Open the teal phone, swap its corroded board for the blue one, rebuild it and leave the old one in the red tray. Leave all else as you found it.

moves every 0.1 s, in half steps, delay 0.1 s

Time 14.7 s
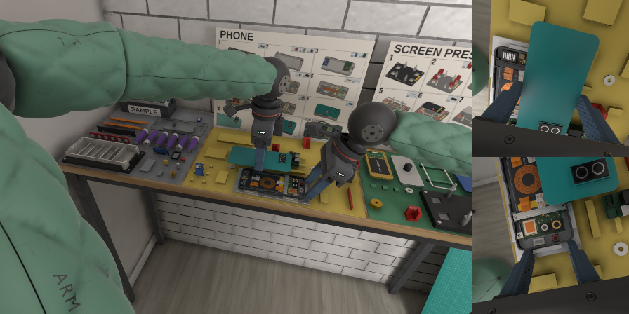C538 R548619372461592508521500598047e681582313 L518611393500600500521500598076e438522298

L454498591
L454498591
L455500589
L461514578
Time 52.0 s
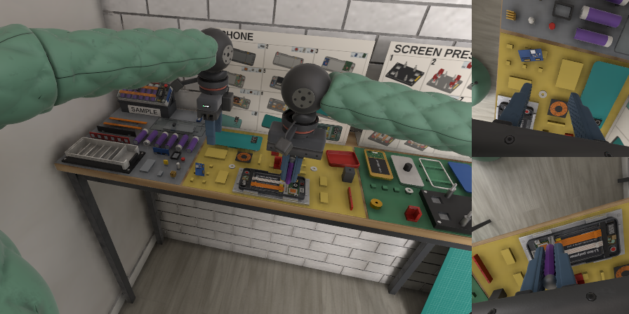C538 R533606366500600500407500538013e649563317 L488600399500600500521500598051e426526289

R501494498500608500500
R501496498500610500500e488494499
R501496498500610500500
R501496498500610500500e490486497
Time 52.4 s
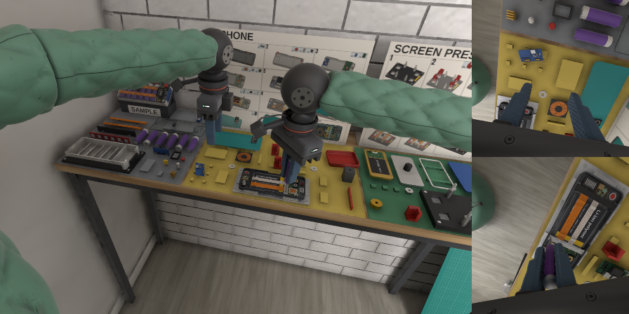C538 R533605367501600500464500593013e649560317 L489600399500600500521500598051e426526289

R502498497500608500500
R502494497500608500500
R501496498500608500500e490492497
R501496498500608500500
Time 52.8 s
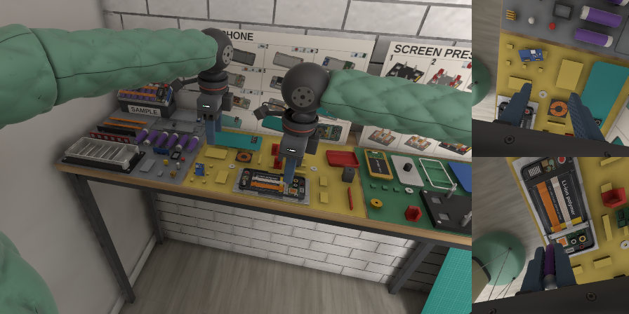C538 R533605367500600499551500586013e649555316 L489600399500600500521500598051e426526289

R501496498500612500500e487486498
R502496497500608500500
R504494498500608500500e488484496
R502496497502610501500
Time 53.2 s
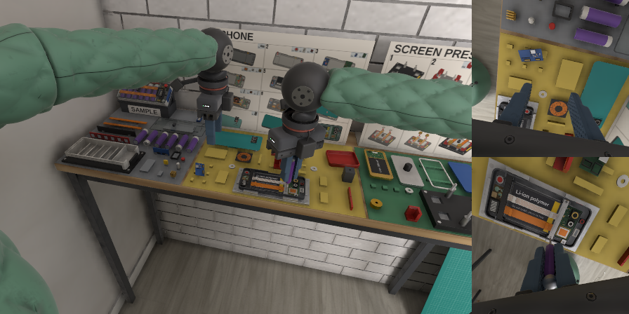C538 R533605367500600499598500520013e649549314 L489600399500600500521500598051e426526289

R502494497502610501500e485482496
R501496498500610500500
R501494498500606500500e482480494
R502498497500566500500
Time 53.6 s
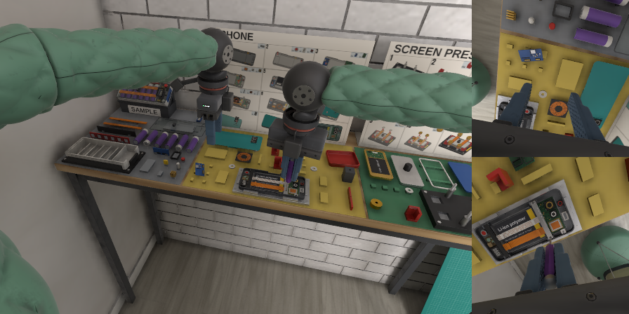C538 R533605367500600500587500451013e648545313 L489600399500600500521500598051e426526289

R502496497502526501500
hold
hold
R502502497500506500500
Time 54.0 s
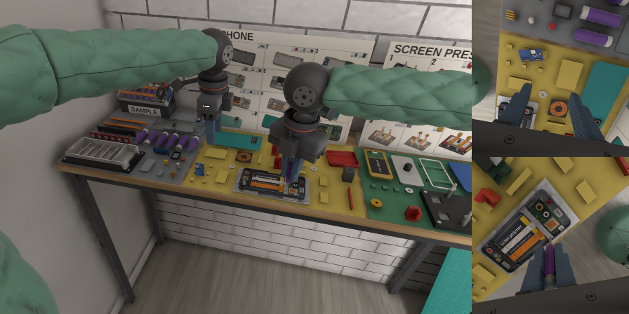C538 R533605367499600500576501435013e648542312 L489600399500600500521500598051e426526289

R501506496500512500500
R501506496500510500500
R501502498
hold
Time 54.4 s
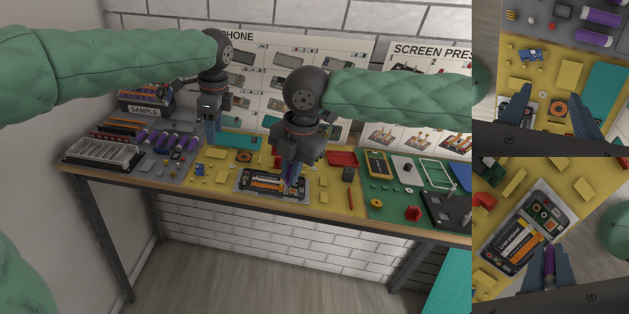C538 R533607367500600500572501430013e648542312 L488600399500600500521500598051e426526289

hold
hold
R501496498
R500496497
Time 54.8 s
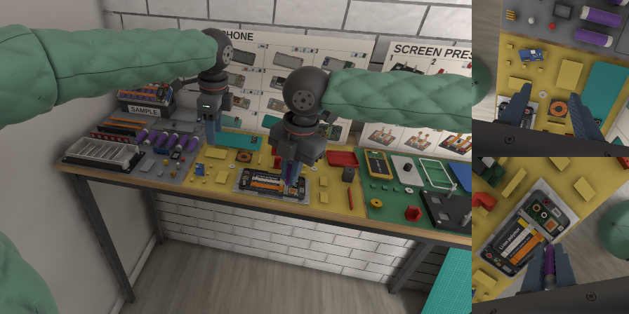C538 R533607367499600500572500430013e648542312 L488600399500600500521500598051e426526289

R501496496
hold
R505496496
R504496498
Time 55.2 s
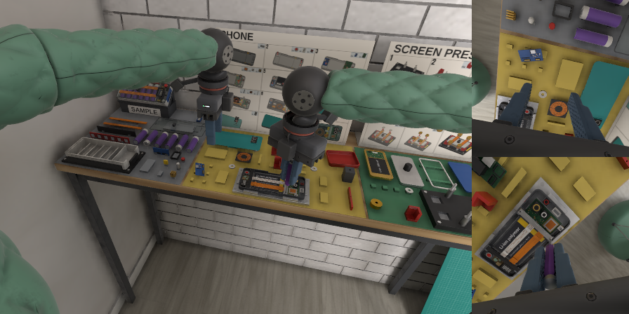C538 R533607366499600501572501430013e648542312 L488600399500600500521500598051e426526289

R503496500
hold
R501498498
R501500498
R501502498
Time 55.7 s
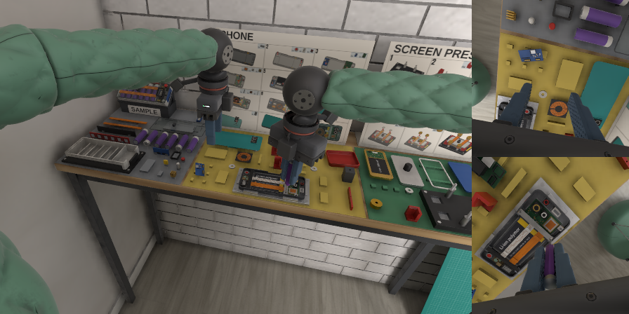C538 R533607367499600500572501430013e648543312 L488600399500600500521500598051e426526289

R502502497
hold
hold
R501504498500454500500e488526509
R501504498500408500500
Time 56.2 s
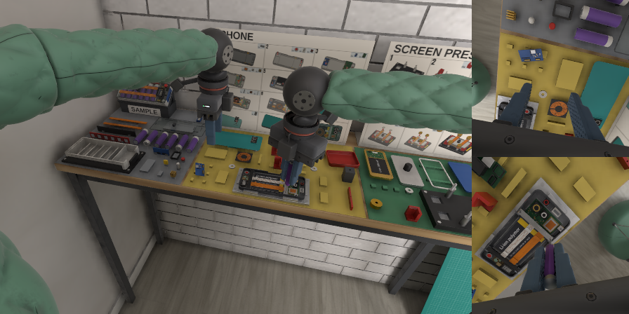C538 R533607367499600500572501430013e648543312 L489600399500600500521500598051e426526289

R501506498500392500500e491546516
R501506498500388500500
R500506497500388500500e488542513
R500506497500388500500
